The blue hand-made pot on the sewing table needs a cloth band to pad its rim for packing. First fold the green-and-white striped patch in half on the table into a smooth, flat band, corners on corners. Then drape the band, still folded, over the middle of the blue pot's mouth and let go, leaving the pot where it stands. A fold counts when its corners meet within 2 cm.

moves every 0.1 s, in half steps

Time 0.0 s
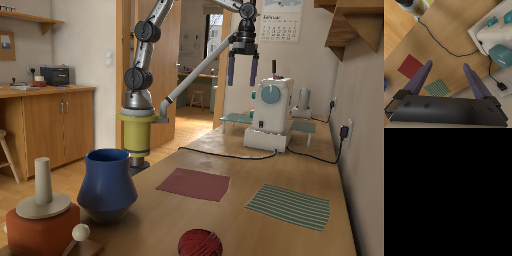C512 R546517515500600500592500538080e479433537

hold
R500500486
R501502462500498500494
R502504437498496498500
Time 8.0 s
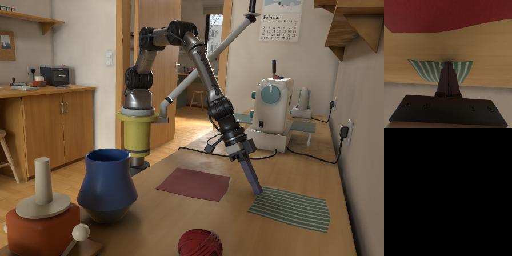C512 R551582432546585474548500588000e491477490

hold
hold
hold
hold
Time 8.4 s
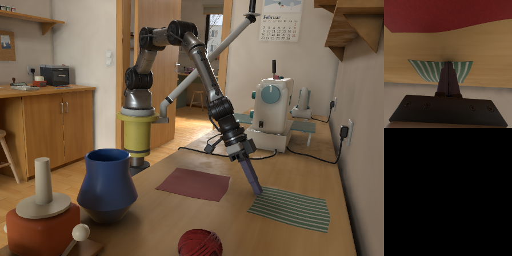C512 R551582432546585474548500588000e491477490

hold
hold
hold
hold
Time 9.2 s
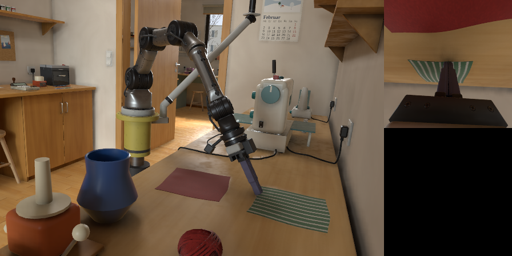C512 R551582432546585474548500588000e491477490

hold
hold
hold
hold
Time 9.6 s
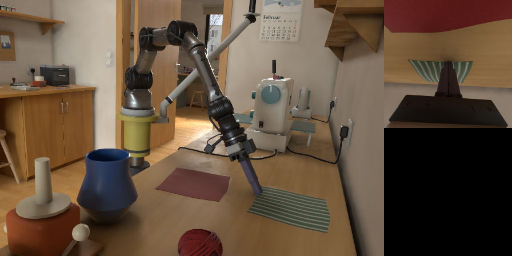C512 R551582432546585474548500588000e491477490

hold
hold
hold
hold
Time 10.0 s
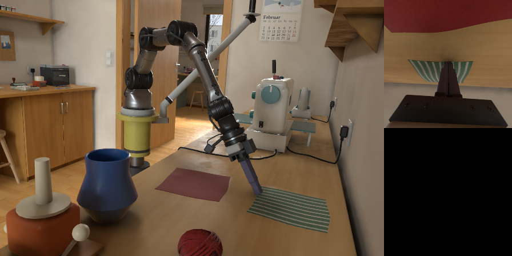C512 R551582432546585474548500588000e491477490

hold
hold
hold
hold
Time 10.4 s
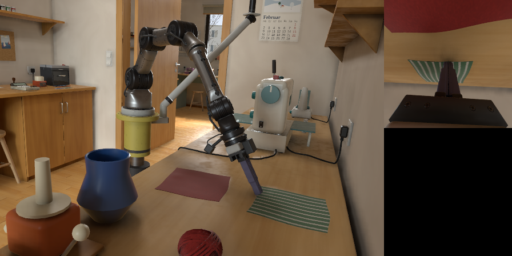C512 R551582432546585474548500588000e491477490

hold
hold
hold
hold
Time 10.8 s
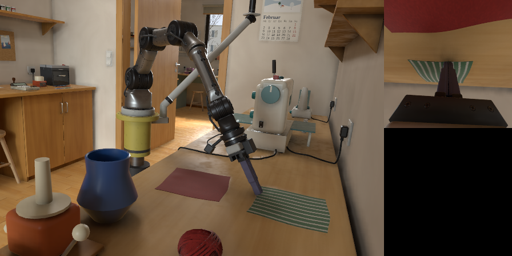C512 R551582432546585474548500588000e491477490

hold
hold
hold
hold
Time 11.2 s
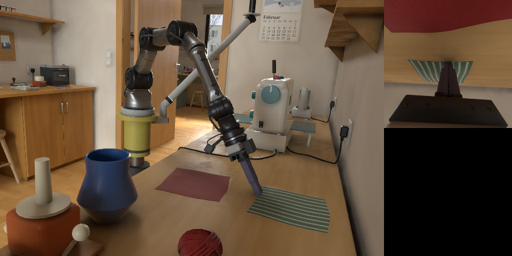C512 R551582432546585474548500588000e491477490

hold
hold
hold
hold
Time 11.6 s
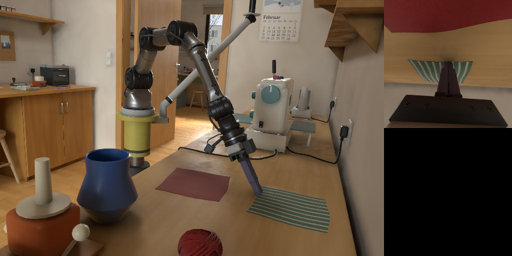C512 R551582432546585474548500588000e491477490

hold
R498498502
R496494503500500502540
R495484491500496500540
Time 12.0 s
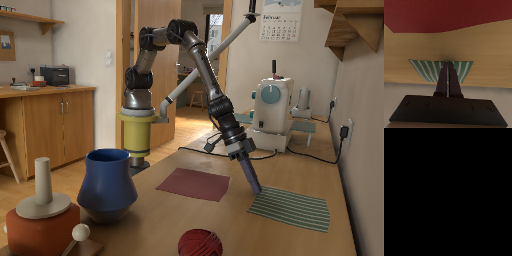C512 R551581432545586475548501588010e491476490

R491474479499494496540
R483476462497492494535
R475486451497492496500
R477492451500494498500
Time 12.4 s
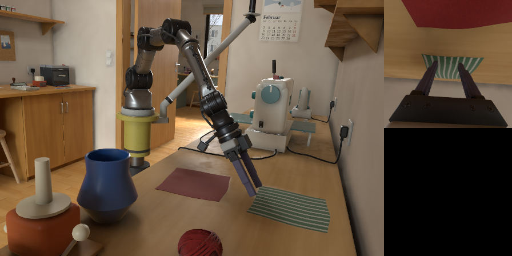C512 R547577423549584477543500590052e487477486

R482496460
R489498477
hold
hold
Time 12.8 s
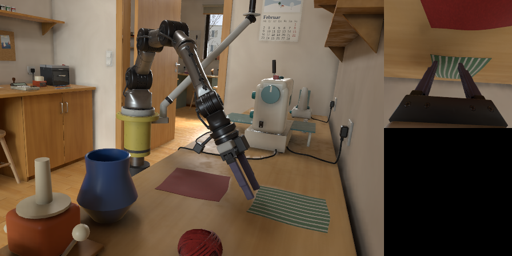C512 R545576419550584477542500591052e485478483

hold
R510504511500498500500
R517510522500496500500
R522514527500492500500
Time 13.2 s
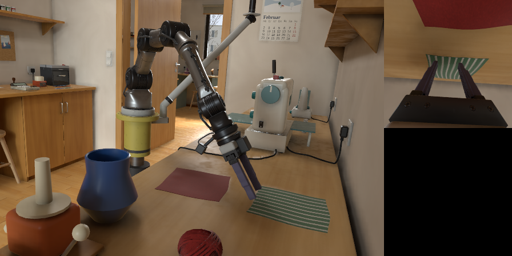C512 R547578422550584478540500592052e486479484

R522516529500490502500
R517518524
R510516515500496500500
R505510507500498500500
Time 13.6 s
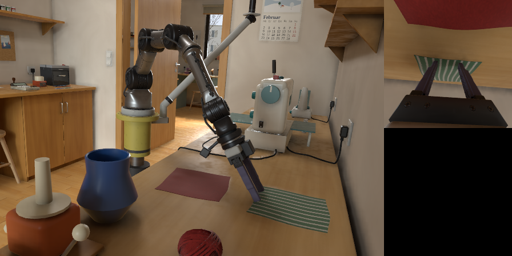C512 R550581427550584480536500593052e488480485

hold
hold
hold
R500502500
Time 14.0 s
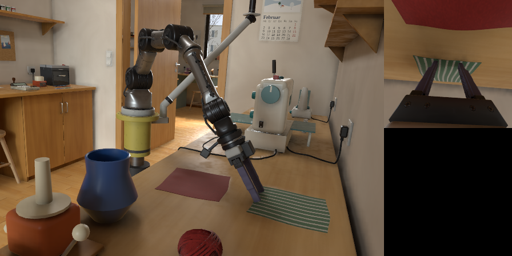C512 R550581427550584480536500593052e489481485

R500504500
R500508500
R500510500
R498512502500500500490
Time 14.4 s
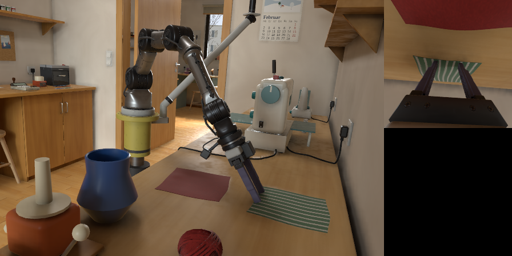C512 R551582427551584480536500593051e489481485

R498514502
hold
hold
R498512502502500502490
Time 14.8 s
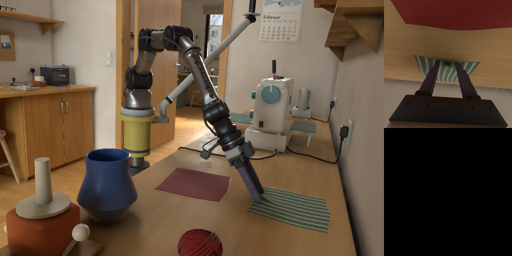C512 R551582427551584480536500593036e488481485

R498512502502500502490
hold
R499512504500500502500
R499512504500500502492
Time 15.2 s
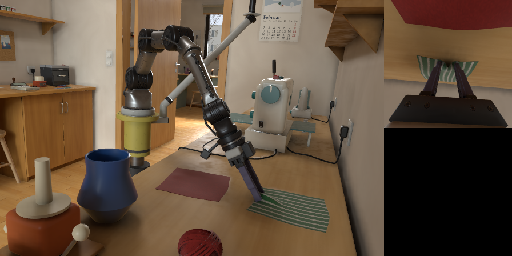C512 R551582427551584480536500593026e489481485

hold
hold
hold
R496512503502500502490
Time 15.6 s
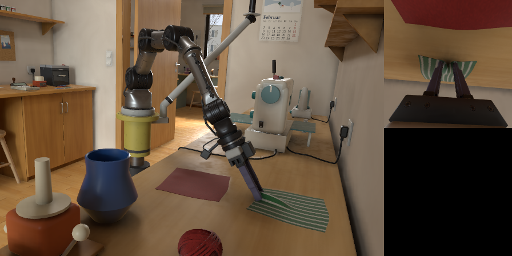C512 R551582427551584480536500593018e489481485

R496512503502500502490
hold
hold
R499512504500500502494
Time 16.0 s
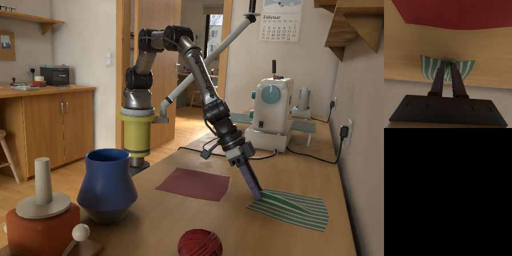C512 R551582426551584480536500593015e489481485

R499514504
hold
R497514505
R497514505502500502495
